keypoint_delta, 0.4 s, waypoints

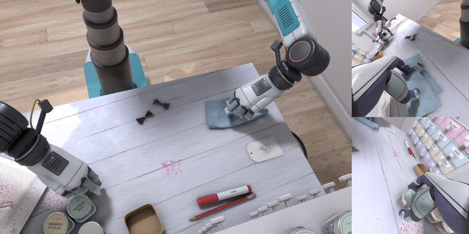R -190 627 174, 0 100 0, 89 0 -46, 63, tips 15 8 122, 24 87 123, 6 87 123, -9 31 79, -18 32 70. L 215 640 382, 0 100 0, 93 0 36, 49, tips 15 -19 122, 23 -81 122, 6 -84 122, -8 -32 78, -18 -32 70. Camera 1405, 4 88 48, 100 -5 0

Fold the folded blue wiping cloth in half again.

R500500500496500502504500498t500500500i500500500m500500500r500499499l501500500 L500500500470501488530500511t502479495i500511500m500510499r500501495l501501495
